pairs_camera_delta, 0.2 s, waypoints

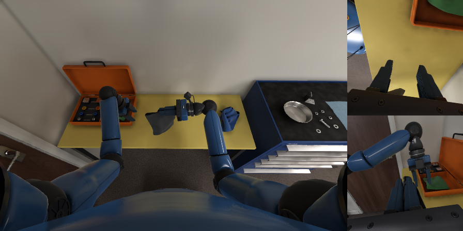R -57 -19 700, -99 8 12, -1 -86 50, 7. L -241 -1 855, 28 44 85, 6 -90 44, 50. Base. Head 0 57. Camera 887, 0 -54 -84

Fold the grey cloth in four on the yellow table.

R: position x=+0 y=+0 z=+0 rotation rx=-0.1 ry=+0.0 rz=+0.0 grip=-2 | L: position x=+5 y=+3 z=+6 rotation rx=-2.0 ry=+7.7 rz=-1.7 grip=+4 | base forward=+0 left=+0 turn_left=+0.0
